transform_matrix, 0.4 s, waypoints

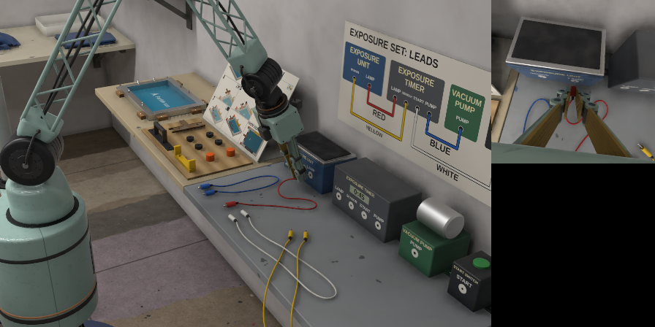R 721 -252 60, 39 0 -92, 0 -100 0, 14. Base. Camera -151 -1519 886, 43 78 -46, 88 -48 0
matrix: 0.923 -0.002 0.386 0.721 -0.002 -1.000 0.001 -0.252 0.386 -0.002 -0.923 0.060; gripper: 0.014
base: 0.000 0.000 0.000

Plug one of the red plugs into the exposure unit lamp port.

matrix: 0.923 -0.002 0.386 0.729 -0.002 -1.000 0.001 -0.253 0.386 -0.002 -0.923 0.060; gripper: 0.008
